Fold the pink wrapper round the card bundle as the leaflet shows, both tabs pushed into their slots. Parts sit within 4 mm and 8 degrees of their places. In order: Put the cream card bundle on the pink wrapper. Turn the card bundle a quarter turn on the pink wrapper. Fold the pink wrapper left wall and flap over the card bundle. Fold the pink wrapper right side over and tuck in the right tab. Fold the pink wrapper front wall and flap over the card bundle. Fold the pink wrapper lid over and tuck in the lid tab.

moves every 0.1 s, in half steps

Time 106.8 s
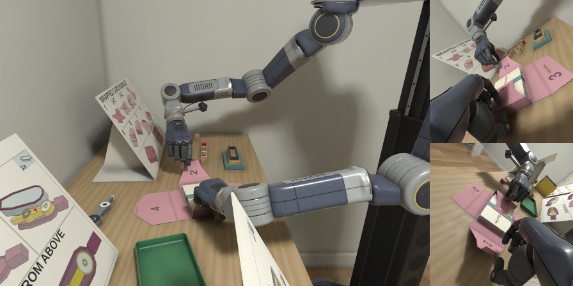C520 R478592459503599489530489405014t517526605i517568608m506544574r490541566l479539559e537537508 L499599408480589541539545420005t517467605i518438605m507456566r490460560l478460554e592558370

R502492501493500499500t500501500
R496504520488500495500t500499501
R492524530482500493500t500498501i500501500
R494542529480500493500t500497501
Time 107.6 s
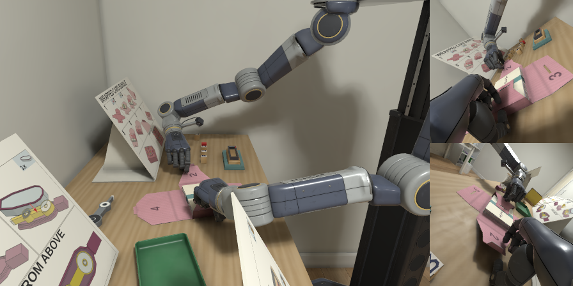C520 R477602463510595469529467410019t517523607i517571608m506544574r490541566l479539559e531535501 L499599408480589541539546420005t518467604i518438605m507456566r490460560l478460554e592558370

R511502475500500500500
R510498477t501505500i501496500
R503490490i501495500
R498478506
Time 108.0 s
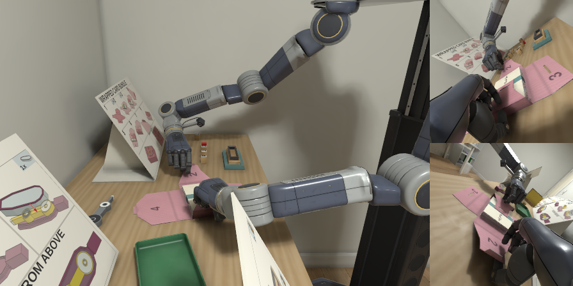C520 R478601459510595469529467410015t517526607i518568608m506544574r490541566l479539559e533537501 L499599408480589541539546420005t517467605i518439605m507456566r490460560l478460554e592558370

R499470502t500502500i500495500
R503470490i500495500
R507476485t500502500i500495500e508500512 Lt500499500
R509480484t500503500i500495500
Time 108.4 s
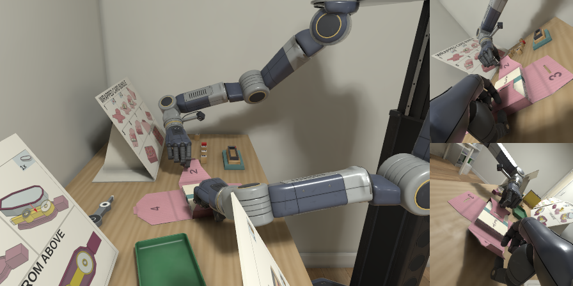C520 R478595458510595469529467410009t517529607i518562608m506543574r490541566l479539559e534537504 L499599408480589541539546420005t517467605i518439605m507456566r490460560l478460554e592558370

R506484484502500501500t500504500i501495500
R506488484504500501500t500504500i501495500
R507488485506500502500t500504500i501495500
R506490487506500502500t500500499i500495500
